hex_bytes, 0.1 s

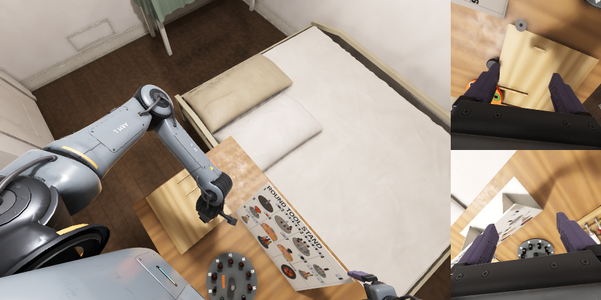R 402 695 -191, 0 100 0, 12 0 -99, 94. L -50 836 58, 0 100 -1, -67 -1 -75, 80. Base. Camera 1014, 0 93 36, 100 0 0

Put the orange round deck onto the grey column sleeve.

8008008008008008000008008008008008008002678B38AD8A8
